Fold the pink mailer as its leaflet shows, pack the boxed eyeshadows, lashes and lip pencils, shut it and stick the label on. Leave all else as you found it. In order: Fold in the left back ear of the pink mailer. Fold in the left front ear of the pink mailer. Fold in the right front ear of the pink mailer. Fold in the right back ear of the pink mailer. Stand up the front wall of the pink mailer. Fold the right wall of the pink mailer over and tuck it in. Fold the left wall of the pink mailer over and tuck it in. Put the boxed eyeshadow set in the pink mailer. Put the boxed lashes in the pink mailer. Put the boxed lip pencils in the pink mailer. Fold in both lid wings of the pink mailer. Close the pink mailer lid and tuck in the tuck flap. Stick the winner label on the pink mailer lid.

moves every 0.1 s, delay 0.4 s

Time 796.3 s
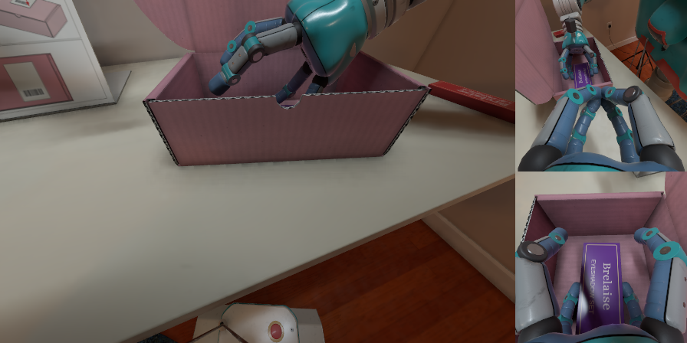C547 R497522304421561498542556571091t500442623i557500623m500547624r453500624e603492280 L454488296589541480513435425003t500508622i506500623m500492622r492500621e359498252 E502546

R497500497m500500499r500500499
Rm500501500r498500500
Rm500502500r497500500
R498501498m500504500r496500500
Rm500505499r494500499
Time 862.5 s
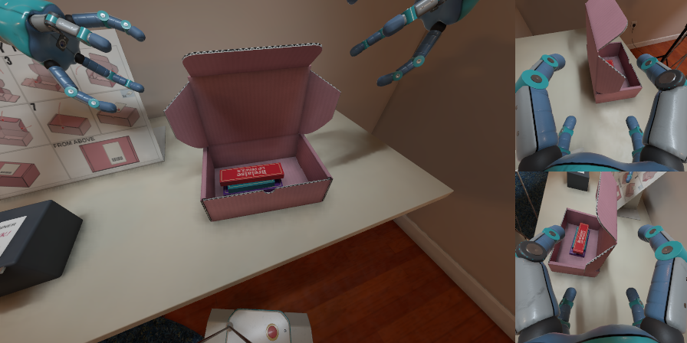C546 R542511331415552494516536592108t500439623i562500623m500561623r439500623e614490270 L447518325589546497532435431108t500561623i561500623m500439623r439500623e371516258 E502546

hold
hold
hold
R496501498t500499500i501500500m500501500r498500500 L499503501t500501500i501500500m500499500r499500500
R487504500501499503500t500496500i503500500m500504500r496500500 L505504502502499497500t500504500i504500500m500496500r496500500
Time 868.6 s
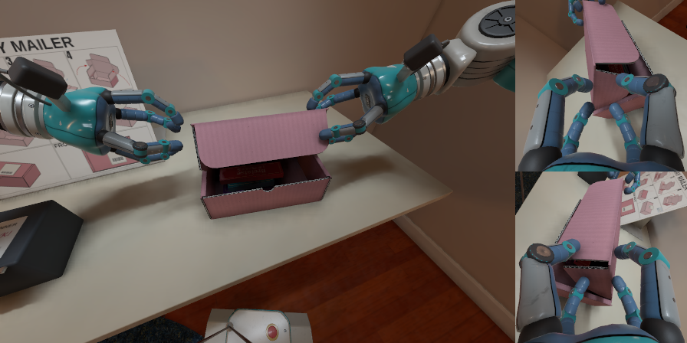C546 R525537317411545499501506600058t500458623i531500623m500530623r468500623e611511259 L466536307584545531537495407041t500532622i523500622m500478621r475500621e374531230 E502546

L497503499500500500500
Rt500499500 L497503500
Rt500501500r501500500
R498500498499501499500t500503501 L497501500500499501500
R498502498494503496500t500504501 L497500505499495506500
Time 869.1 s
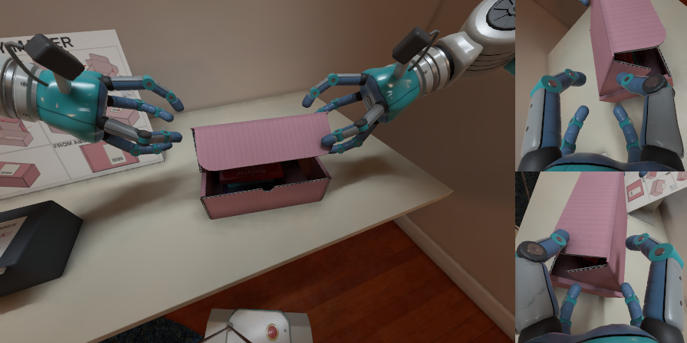C546 R526538316415553499510518598089t500444623i546500623m500547623r450500623e613507261 L465534310573555540548500412052t500533623i533500623m500467623r467500623e374530234 E502546

R499505498489505492500t500504501 L497499509498491510500
R499506499486506490500t500504500 L497498512498489512500
R499505498486507490500t500505500 L497497513499487513500
R499505497485507490500 L497496513499487514500
R499505497485507490500t500504500 L497496513499487514500
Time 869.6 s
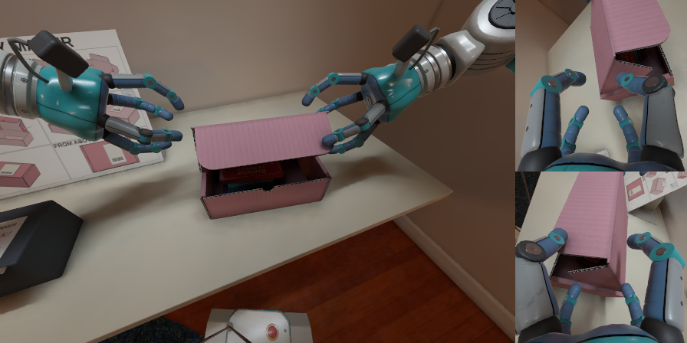C546 R526538316416554499511519597093t500442623i548500623m500549623r451500623e613506262 L465534310571557542550502413052t500533623i533500623m500467623r467500623e375531235 E502546

R499505498485507489500t500504500 L497497514499487514500
R499505499487506491500 L497497514498487513500e541486559
R498503499492504495500t500505501 L497497514498486513500e536475563
Rt500507501i493500500m500494500r506500500 L497497514499486514500e535468562
R497502499500500499500t500509500i487500499m500490499r511500499 L497497514499487514500e538465560
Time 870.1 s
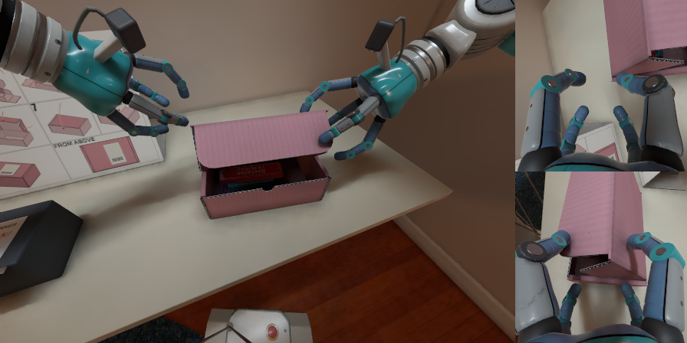C546 R527541315425566492527541587089t500446623i548500623m500549623r451500623e611500267 L464531317544572553566514426052t500533623i533500623m500467623r467500623e383530250 E502546

Rt500507500r510500500 L496497514498487514500e541463556
R498502499t500507500m500492500r508500500 L496497514498487513500e545463551
Rt500508500i489501500m500495500r505500500 L499497514498487512500e548463546
Rt500506500i492501500m500498500r501500500 L503500515498488512500e553467540
Rt500504500i493501500m500502500r498500500 L510504517497491510500e558469535
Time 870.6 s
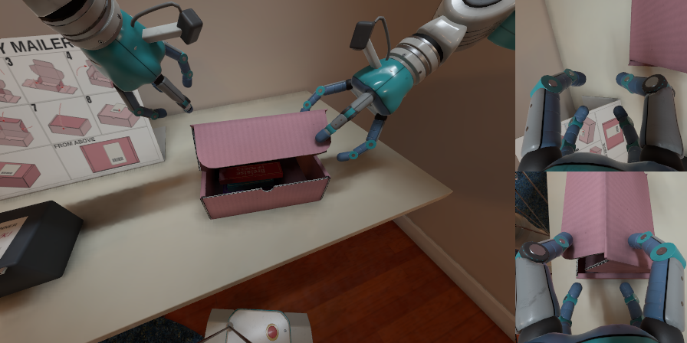C546 R528542315431571486537551578082t500449623i549500623m500545623r455500623e609498270 L463529326506581559577534446052t500533623i533500623m500467623r467500623e389519272 E502546

Rt500503500i495501500m500504500r497500500 L525512518494495504500e563469531
Rt500502500i496501500r496500501 L537518521492498499500e569468527
Ri497501500m500503501 L543520522491500498500e575467522
Rt500502500i497501500m500503501r497500501 L543520521491500497500e579470514
Rt500502500i497501500m500502500r498500500 L543520518491501497500
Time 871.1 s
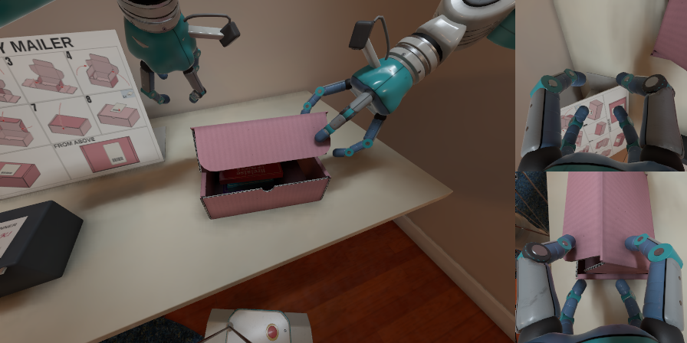C546 R527542315431571486537551578072t500452623i545500623m500537623r462500623e609498270 L464528334474581553577550461052t500533623i533500623m500467623r467500623e401502289 E502546

L544521512492503496500
Rt500502500m500501500 L539525502494504496500
L532528495496505497500
Rr499500500 L532526490497506496500
L535520486497508496500
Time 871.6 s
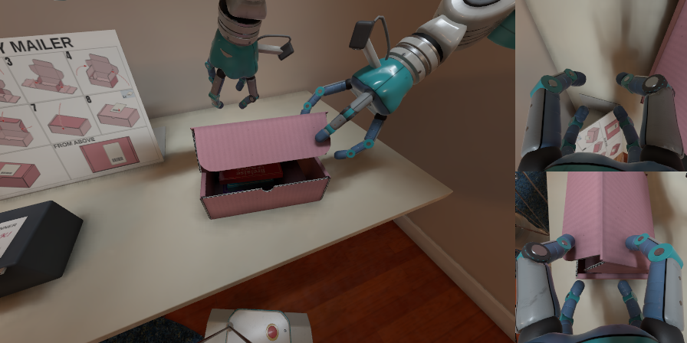C546 R528542315431571486537550578077t500451623i546500623m500542623r458500624e609498270 L487538345474588539579543455052t500533623i533500623m500467623r467500623e425490297 E502546

Ri497500500 L532514481498508496500
Rt500502500 L526508476
L523504474
L524503474500509495500
L524499475
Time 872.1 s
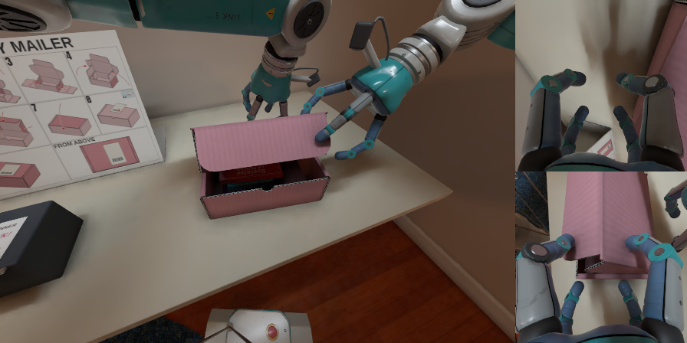C546 R528542315431571486537551578079t500451623i546500623m500543623r457500623e609498270 L501552348477592531579537451052t500533623i533500623m500467623r467500623e446492292 E502546

L523495476
L523495476t500501500
hold
Rt500503500i496500500
R498501501501500498500t500509500i488501499m500492499r508500499 Lt500502500
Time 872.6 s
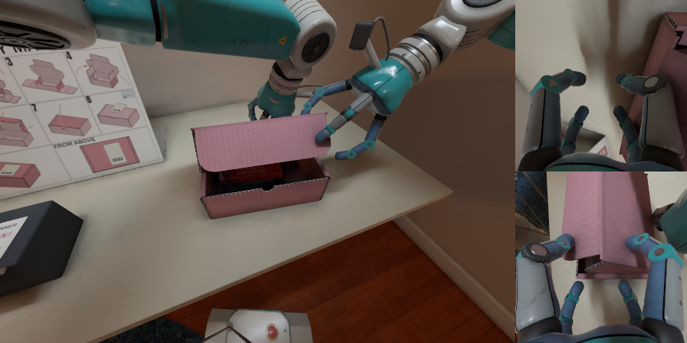C546 R528542315431571486537551578079t500451623i546500623m500543623r457500623e609498270 L504559346476592530580536452052t500532623i533500623m500467623r467500623e450495290 E502546

R498501502503500497500i488501499
R497501503505500497500i489501499
R497502502506500498500t500509499i490501498m500495499r505500499
R497503502506501500500i491501499 Lt500502500r499500501
R497503502506501500500i493501499
R497503502506500500500i493501499
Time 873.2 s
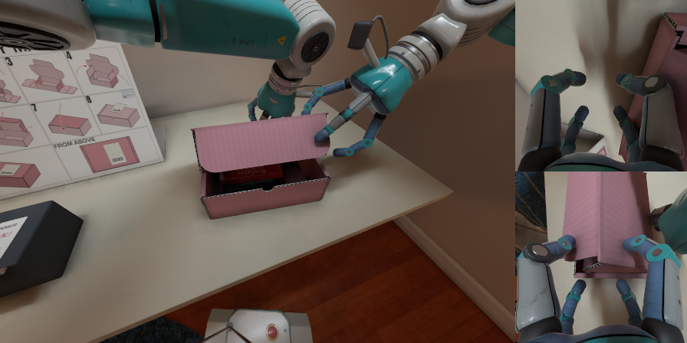C546 R527542315433573488538547580071t500453624i542500623m500537623r463500623e609498271 L504560346476593529580536452052t500532623i533500623m500467623r467500623e450495290 E502546

R497502502506500501500i494501499 Lt500503500r499500500
R497502502507500501500i495501499
R496502502507501500500
R496502501505501500500i497501500
Ri499501500
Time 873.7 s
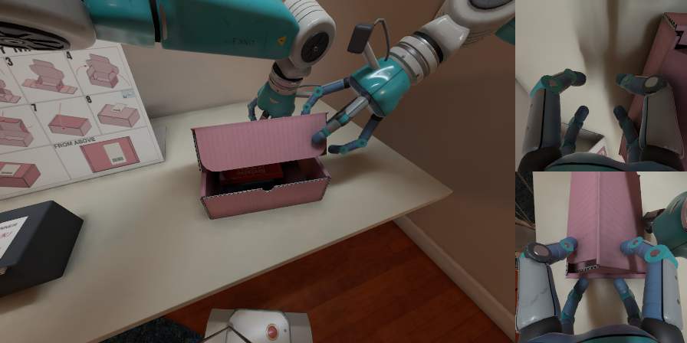C546 R527542316432573496537539584065t500456623i538500623m500534622r466500622e610498269 L504560346476593529580536452052t500532623i533500623m500467623r467500624e450495290 E502546

Rt500504500i500500501m500501501r499500501
Rt500502500i502500501m500503501r497500501
Rt500501500i504500501m500505501r495500501
R497504498504501498500t500500501i503500500m500505500r495500500
R497508495509501496500t500502500m500504500r496500500
R497510492512502495500t500506500 Lr500500499
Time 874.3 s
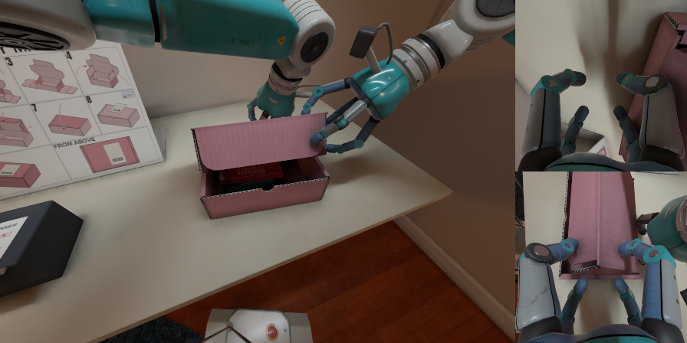C546 R526542317431572503537532587064t500457623i536500622m500534622r466500622e612499268 L504560346476593529580536453053t500533623i533500623m500467623r467500623e449495290 E502546

R497510491513502495500t500508500
R497510492512502494500t500508500
R497509494511503493500t500508499e516498483 Lr499500500
R497508494510504493500
R497507494510504492500t500507499 Lt500501501
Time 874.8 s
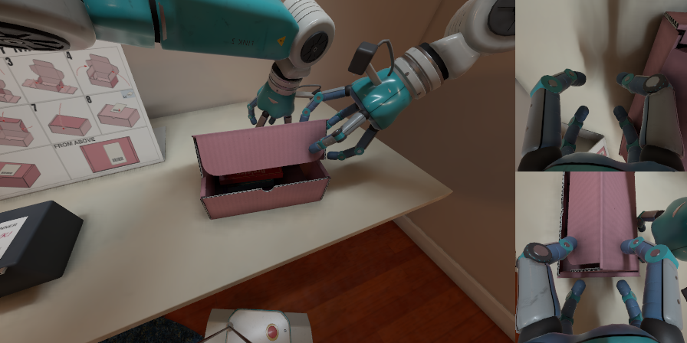C546 R527545316435574514540519590070t500456623i539500623m500540623r460500623e613499266 L504560346476593529580536452053t500534623i533500623m500467623r467500623e449495290 E502546

R497508494510504492500
R498509494510505493500t500506500 Lr498500501
R498510494510505493500t500506500
R498510494511505493500
R498508496508504495500i499500501
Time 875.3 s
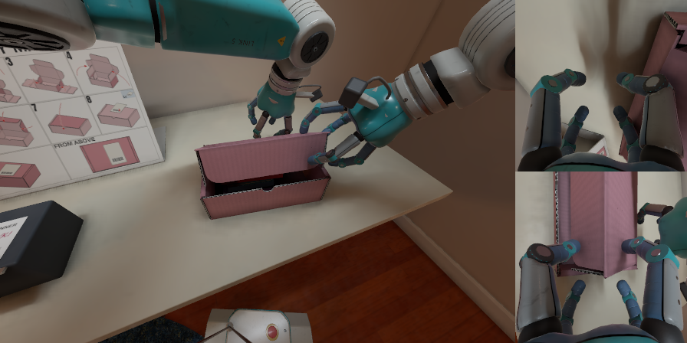C546 R527548314444577531546498589067t500459623i540500623m500540623r460500623e614503263 L504560346476593529580536452053t500534623i533500623m500467623r468500623e449495290 E502546

Lt500501500
R497503500t500504500i498500501
hold
Ri499500500m500499501r501500501
R497503497496501497500t500507498i492500498m500493499r507500499
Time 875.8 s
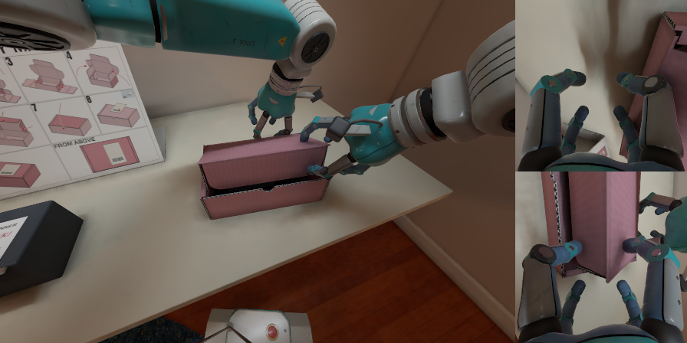C546 R528551312456575549553477582065t500461623i541500623m500540623r460500623e612512258 L504560346476593529580536452053t500533624i533500623m500467623r467500623e450495290 E502546

R497504493491502493500t500508498i490500498m500491499r509500499
R497504491488502492500i489500498m500491498r509500498e512480505 Lt500501499
R499505491488502493500t500505499i489500498m500495499r505500499e513480503
R500505492488502493500
R500506492487502493500t500504499 Lr500500499
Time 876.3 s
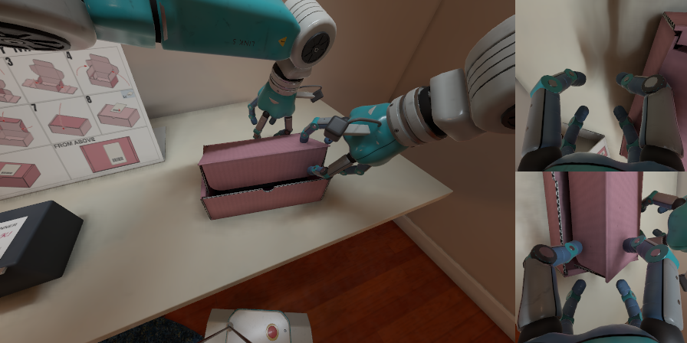C546 R528551311457576548553478582063t500462624i542500624m500539623r461500623e611511258 L504560346476592529580536452052t500533624i533500623m500467623r467500623e450495290 E502546

R500506492487501493500i491500499 Lr501500500
R500506493488501493500t500501500i495500500m500501501r499500501 Lt500502501
R500506493489501493500t500495501i501500501m500506501r494500501
R499506492489501493500
R498508494492500495500t500496501i501500501m500505501r495500501
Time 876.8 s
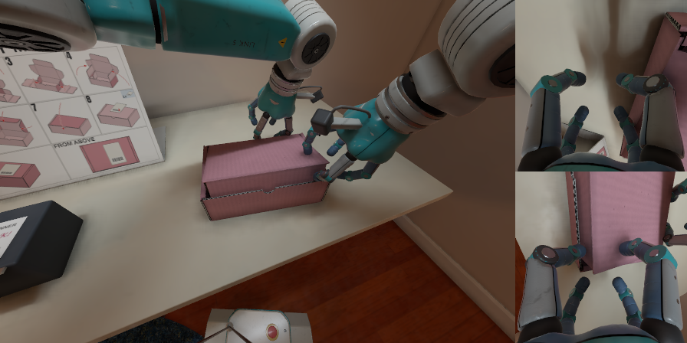C546 R529553307471591530555490583049t500468622i536500622m500530621r470500622e607507267 L504560346476593529580536452052t500533622i533500623m500467623r466500623e450495290 E502546

R498513496
R498511497499500499500
R498506498 Lt500499500
hold
Ri498500500
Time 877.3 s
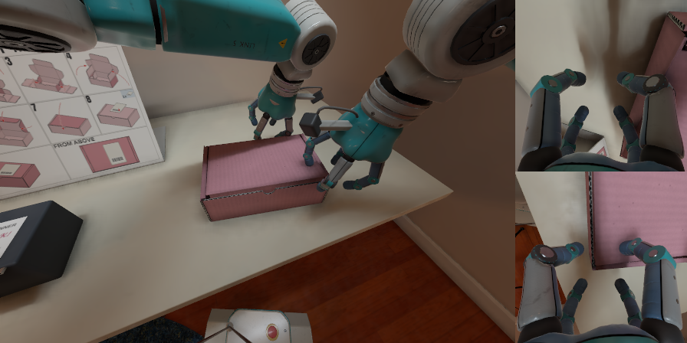C546 R530556304481597515556499583059t500464623i537500623m500536623r464500623e602505272 L505560345476593529580536452054t500534623i533500623m500467623r467500623e450495290 E502546

Rt500501500m500499500r501500500
R498501499t500503499i495500499m500496499r504500499 L520490481
R498499499t500511498i483500496m500484496r516500496 L519488483
R497497500t500520494i471500490m500472490r528500490 L518486486
R497495500t500522492i469500487m500470487r530500487 L517485486
R498490501499499502500t500493502i509500503m500510503r491500503 L514479485
R499483504499499504500 L507467485500508496500
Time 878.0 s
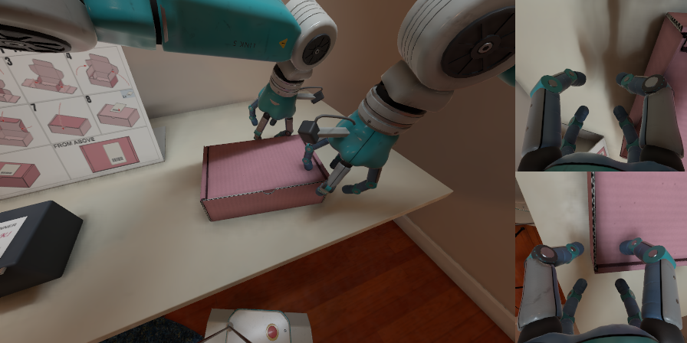C546 R530557303481597514556499583058t500464623i537500623m500536623r464500623e602506271 L505560345476593529580536452052t500533623i533500623m500467623r467500623e450495290 E502546

R503478511499499505500 L501460484500507496500
R512477519499499505500m500511503r489500503 L496459483500506496500e509484503
R516479523499499504500 L490467481500506495500
R513481522500500501500 L481481477499506493500
R508482519501500498500 L475490473499506491500
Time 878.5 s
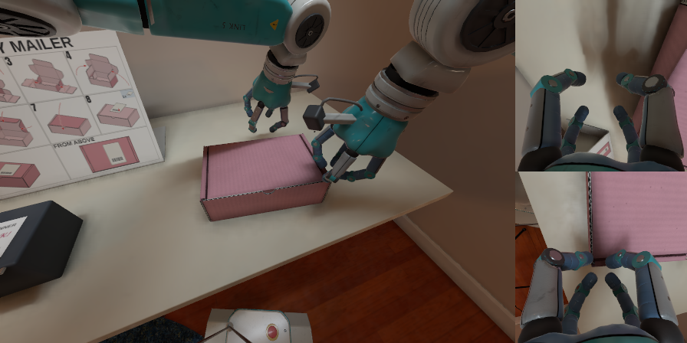C546 R531552304478597514555501583036t500473621i522500621m500522620r478500620e603503272 L501553348476593529580536452052t500533623i533500623m500467623r467500623e445492293 E502546

R506480520502501496500 L470492468499506489500
R506476522503501495500 L467492465499507488500
R504482516502501496500 L462493464498506488500e470510492
R499493506 L460493464498506488500e471510489
R497500500 L462493465499507489500e474506489
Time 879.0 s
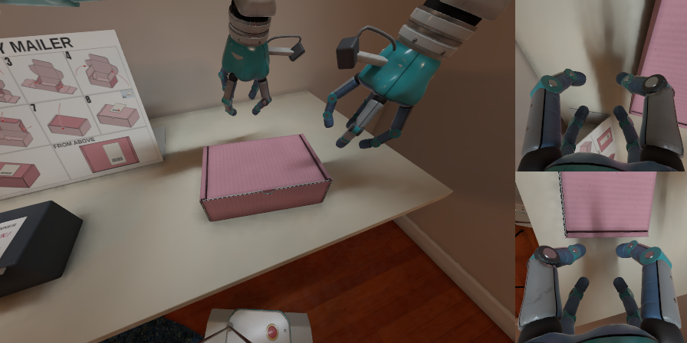C546 R537541314473595513554503584053t500467623i533500623m500533623r468500623e608494273 L491540342484594530580530449052t500533623i533500623m500467623r467500623e422492296 E502546

L464494465501508492500e479502490
L467496466504510497500
L471498468508511502500
L473499469510512505500
L474499469511512506500
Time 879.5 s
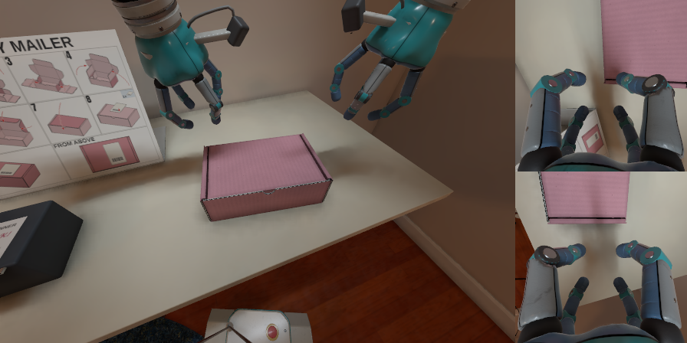C546 R541532322479596517556497583053t500467623i533500623m500533623r468500623e607489277 L473534321510595529577511437052t500533623i533500623m500467623r467500623e390498286 E502546

L477500475509509505500
L484501484506506503500e520505515
L495501493503505502500e537544508
L496502497e555585489
L492504497e555574489
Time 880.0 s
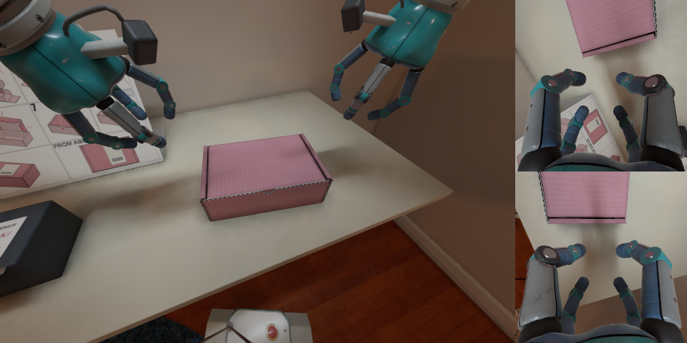C546 R541532322479596517556497583053t500467623i533500623m500533623r468500623e607489277 L459531303514590541561525424052t500533623i533500623m500467623r467500623e371495275 E502546

L491505498499498499500e544535508
Le536510524
hold
hold
hold
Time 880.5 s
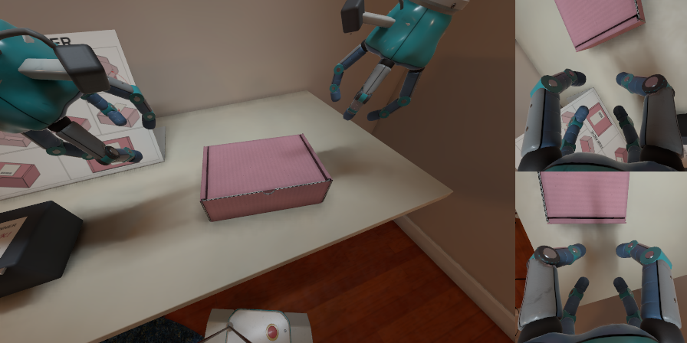C546 R541532322479596517556497583053t500467623i533500623m500533623r468500623e607489277 L454531298514588545554531422052t500533623i533500623m500467623r467500623e374516261 E502546

hold
hold
R497502499
hold
hold
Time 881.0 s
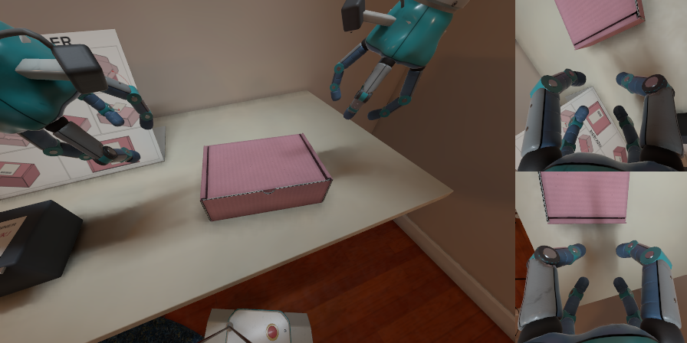C546 R541532322479596517556497583053t500467623i533500623m500533623r468500623e607489277 L454531298513588545554532422052t500533623i533500623m500467623r467500623e375518260 E502546

hold
E505499
E524494
E554485
E588476
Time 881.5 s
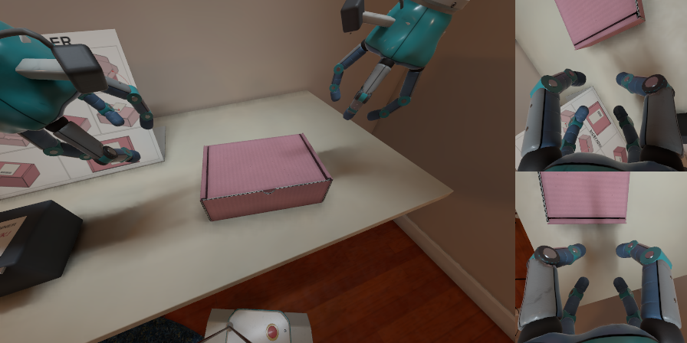C546 R540532322479596517556497583053t500467623i533500623m500533623r468500623e607489277 L454531298513588545554532422052t500533623i533500623m500467623r467500623e375518260 E502546

E616468
E634463
L497502501 E638462
E627465
E603471
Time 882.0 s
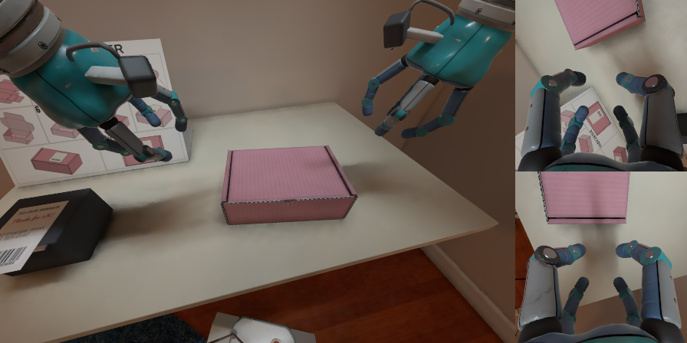C544 R552533316481596520566497575053t500467623i533500623m500533623r468500623e612490262 L463532303519588543544532416052t500533623i533500623m500467623r467500623e380518276 E510544

E569481
hold
hold
hold
hold
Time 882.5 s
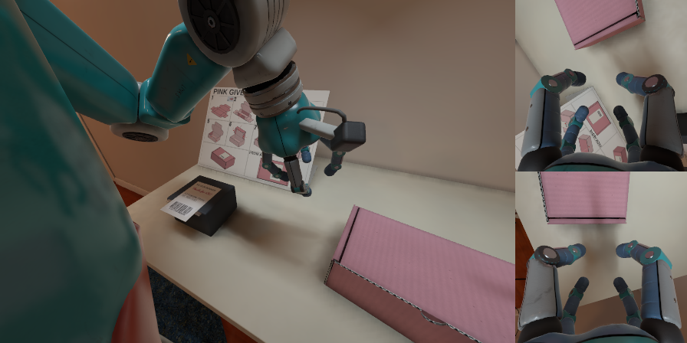C532 R595538262498596527599497516053t500467623i533500623m500533623r468500623e606494182 L518536308542588521480532407052t500533623i533500623m500467623r467500623e437523340 E549533

hold
hold
hold
R497502502e498497476 L498503503
Re497496476 Le537500488
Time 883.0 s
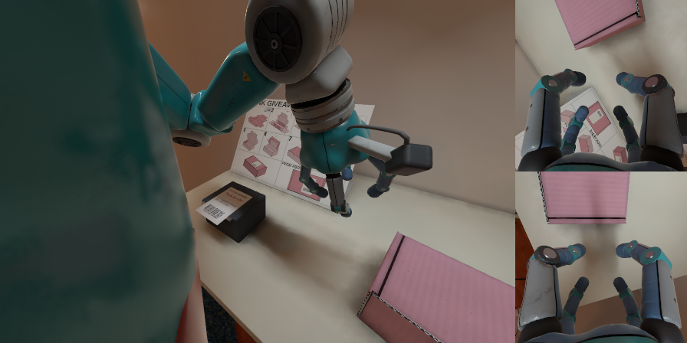C529 R599539244503596527600497498053t500467623i533500623m500533623r468500623e596495163 L532537303545588513464532412052t500533623i533500623m500467623r467500623e458524350 E560530

Re496496476 Le535497489
Re495496476 L497504503500500499500e533494490
Re495494476 Le531494488
Re494492476 Le530494486
Re494491476 Le529494485
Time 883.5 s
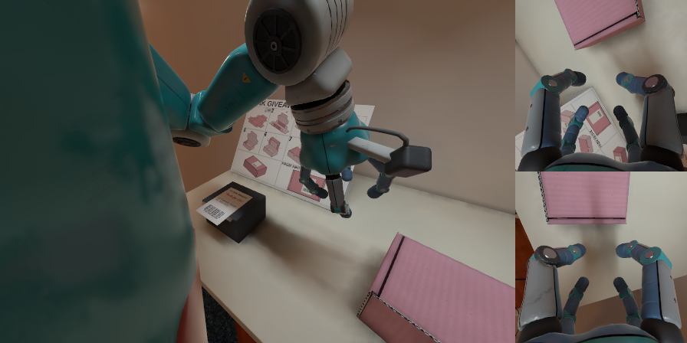C529 R599539244503596527600497498053t500467623i533500623m500533623r468500623e596495163 L532538303545588513464532412052t500533623i533500623m500467623r467500623e457524350 E560530

R497503501e494491477 Le528493485
Re494490477 Le528493485
Re494489478 Le528493485
Re494489478 Le528494484
R497501501e494489478 Le528494484
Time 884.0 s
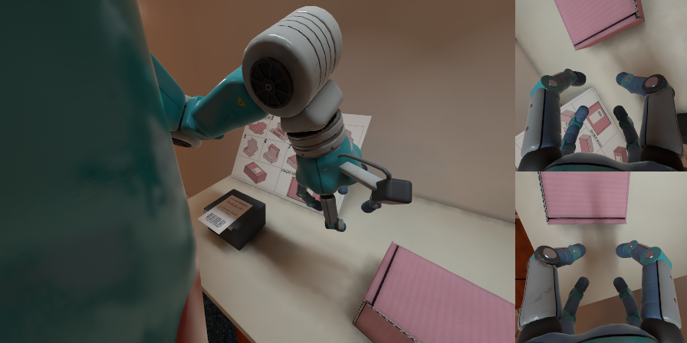C529 R599547244503596527600497498053t500467623i533500623m500533623r468500623e595498163 L532545303546588514464532413052t500533623i533500623m500467623r467500623e453524350 E560530

Re494488479 Le528494484
Re494487480 L498503503e528494484
Re494488480 Le529496484
R497501501e495489480 Le530499485
Re496491480 L498503503500500500500e531502485
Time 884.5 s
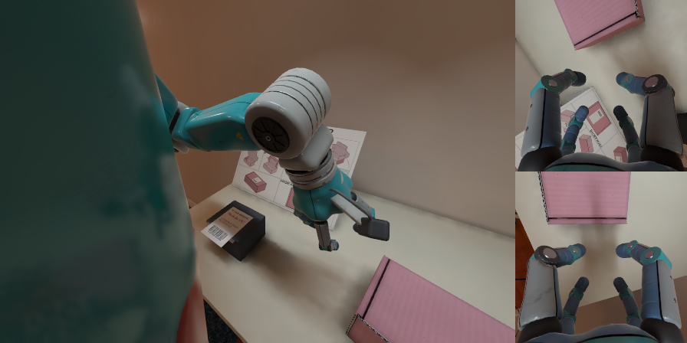C529 R599557244503596527600497498053t500467623i533500623m500533623r468500623e593503163 L532555303545588513464532412052t500533623i533500623m500467623r467500623e447525348 E560530

Re497492481 Le532504486
L499502503
R497500501
hold
R498500501
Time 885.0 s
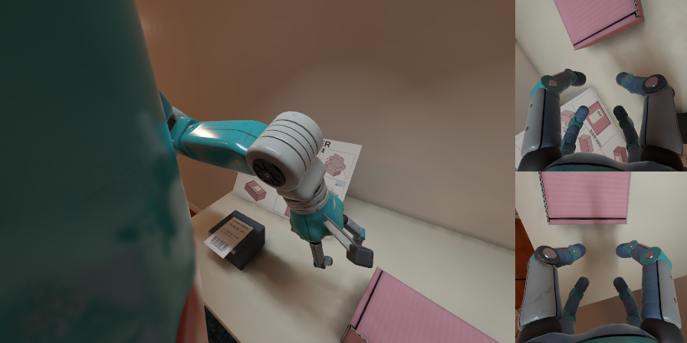C529 R599567244503596527600497498053t500467623i533500623m500533623r467500623e590509163 L531565304545588513464532412052t500533623i533500623m500467623r467500623e444528347 E560530

hold
hold
hold
Lt500502501i503500501m500498501r496500501
Lt500512503i514500502m500488503r486500502
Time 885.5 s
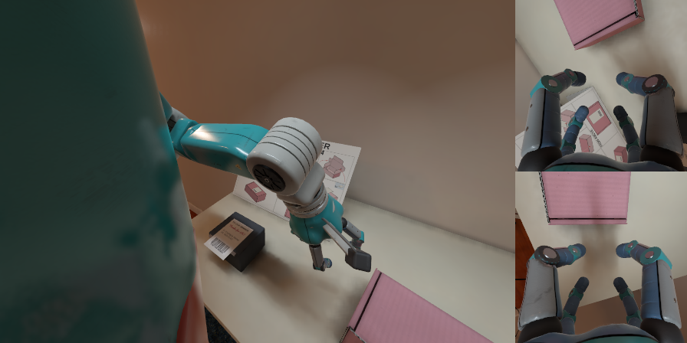C529 R599568244503596527600497498053t500467623i533500623m500533623r468500623e590509163 L531567304545588514464532413052t500533623i533500623m500467623r467500623e444529347 E560530

Lt500524503i536500500m500474503r464500500
Lt500533500i556500487m500467500r444500487
Lt500526498i549500484m500470497r452500484
Lt500516497
Lt500508498r487500491
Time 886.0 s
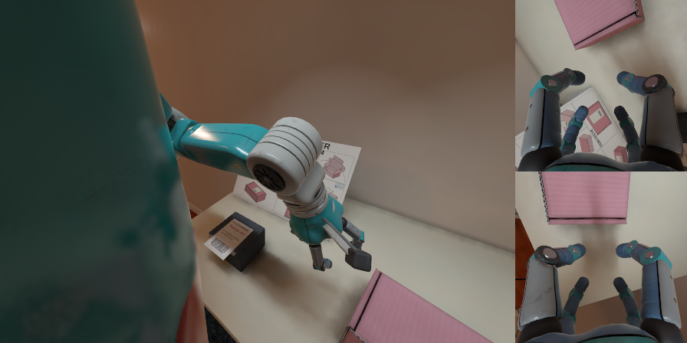C529 R599568244503596527600497498053t500467623i533500623m500533623r467500623e590509163 L531566304545588514464532413055t500534624i534500624m500466623r466500624e444529347 E560530

Li505500496m500497499r493500495
Lt500502499r497500498
L493503504496497498500t500491499m500508500r499500499
L484504507491492496500t500488500i501500499m500512500
L476505509488489495500t500489500m500511500
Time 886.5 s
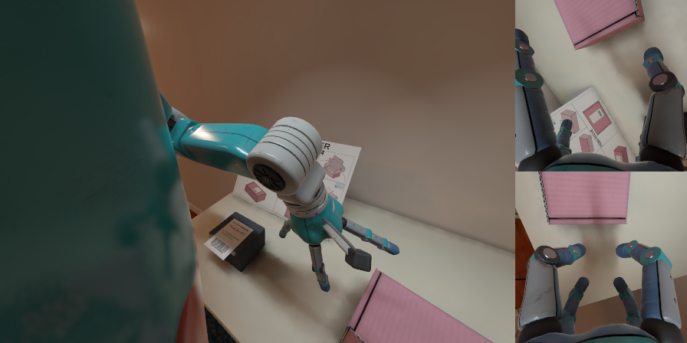C529 R599568244503596527600497498053t500467623i533500623m500533623r467500623e590509163 L531566304545588514464532413126t500571624i594500611m500428623r407500611e444528347 E560530

L474505509486488494500t500491499m500510499
L475505510486488494500t500493500m500511500
L475505510486488494500t500495500m500511500
L475505510486487494500t500495500m500512500
L475504509486488494500t500494500m500511500
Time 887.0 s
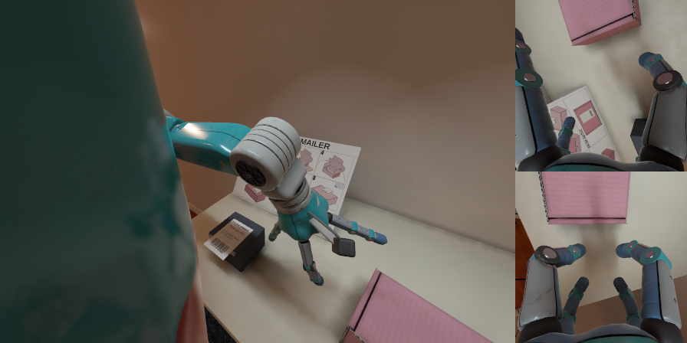C529 R599568244503596527600497498053t500467623i533500623m500533623r467500623e590509163 L526567305548587508473524407110t500562624i596500609m500438624r404500609e434527347 E560530

L475504508487488493500t500493500m500512500
L475505508486488493500t500492500m500512500e484510479
L476504507485489492500t500492500m500512500e481514471
L476504507486489492500t500492500m500512500e480520464
L476503506486489492500t500490500m500513500e480522460
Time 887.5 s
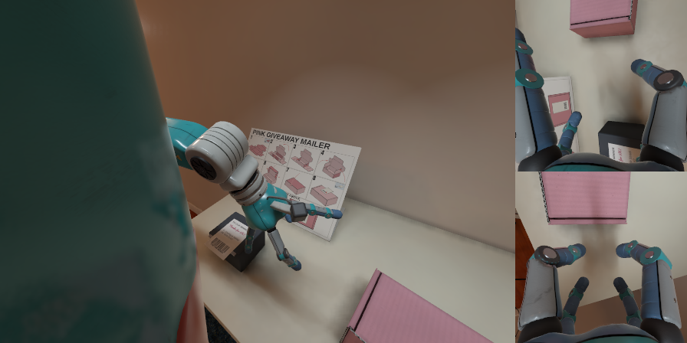C529 R599568244503596527600497498053t500467623i533500623m500533623r468500623e590509163 L515567308556583499494502400088t500553623i595500610m500452623r404500609e412519345 E560530

L476503506486489492500t500488500m500506500e481520459
L476503505486489492500t500488500m500506500e483518459
L477502505486489492500t500487500e486513465
L478502505486489491500t500496499i501500499m500508498
L478505505486489490500t500489495i499500501m500520491r503500503
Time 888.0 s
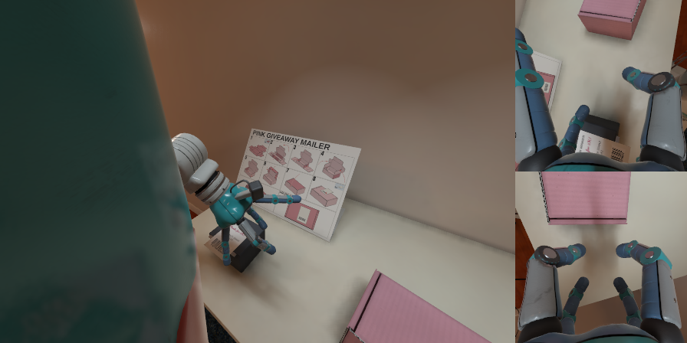C529 R599569244503596527600497498053t500467623i533500623m500533623r468500623e590510164 L503568311565575492515477404060t500542623i595500610m500469623r404500609e391512332 E560530

L479506504486490489500t500497499i501500499m500504499r499500500
L480505505486489488500t500490497i499500500m500510496r503500502
L481505506486489488500t500502502i502500498m500490504r499500499
L482506506486488488500t500502502i503500497m500491503r498500498
L480508507487488489500i503500497r497500497
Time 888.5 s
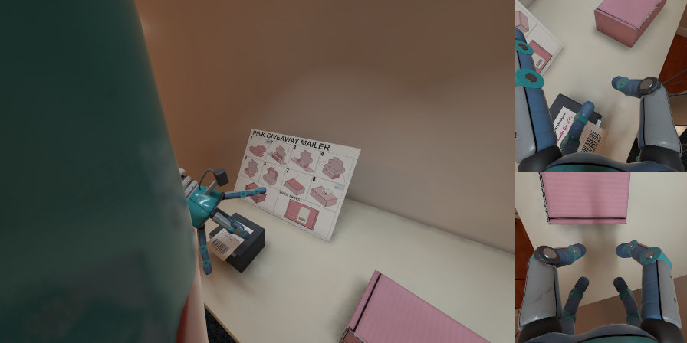C529 R599569244503596527600497498053t500467623i533500623m500533623r468500623e590510164 L489569314576564491533450420031t500525622i595500610m500481621r404500609e380502325 E560530

L477510508487487490500i503500497r497500497
L476513507487487492500i503500497r497500497
L475514506487487493500
L475513506487487493500
L475514507487487494500
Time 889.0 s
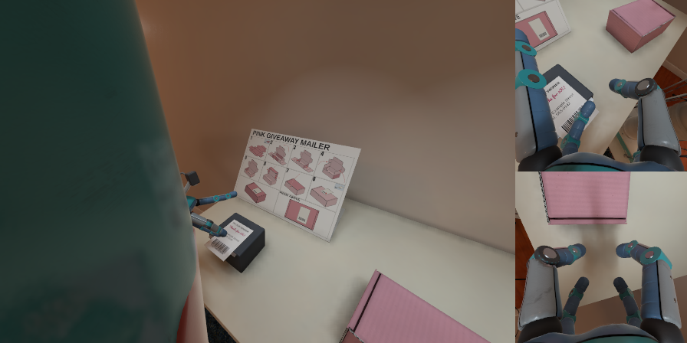C529 R599569244503596527600497498053t500467623i533500623m500533623r468500623e590510163 L478573317583555493541431441029t500522622i593500611m500480622r406500611e383491334 E560530

L474514507487487494500
L474514507487487494500
L474513507487487494500
L475512506487488494500
L481516506490491494500
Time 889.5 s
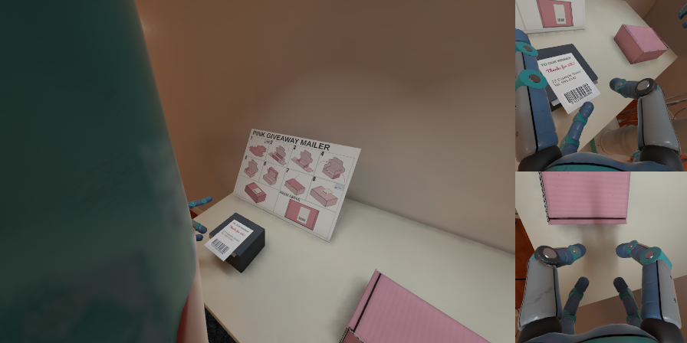C529 R599569244503596527600497498053t500467623i533500623m500533623r468500623e590510163 L466577319590544499541414469033t500523623i593500612m500477623r406500611e383493333 E560530

L493524504496495494500
L502529503500498493500
L505530503501499493500
L503524502501500495500
L500514502
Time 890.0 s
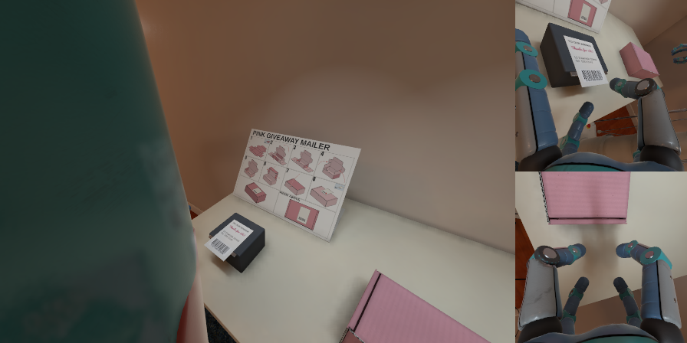C529 R599569244503596527600497498053t500467623i533500623m500533623r468500623e590510164 L453582322594534510534406502033t500523623i593500612m500477623r406500611e382499329 E560530

L498507502
hold
hold
hold
hold
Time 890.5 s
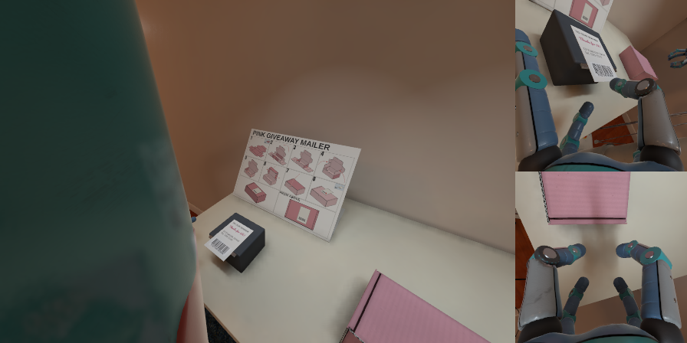C529 R599569244503596527600497498053t500467623i533500623m500533623r467500623e590510163 L455592323596524511524403502033t500523623i593500612m500477623r406500611e386513325 E560530

L497505500
R496501501
L498505501
hold
hold
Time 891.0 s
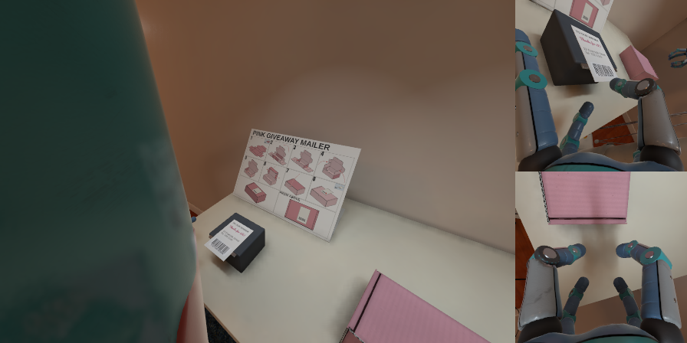C529 R599569244503596527600497498053t500467623i533500623m500533623r468500623e590510164 L455592323596525511524403502033t500523623i593500612m500477623r406500611e386513325 E560530

L506507503
L514509505
L518510505
L517510505
L514509504
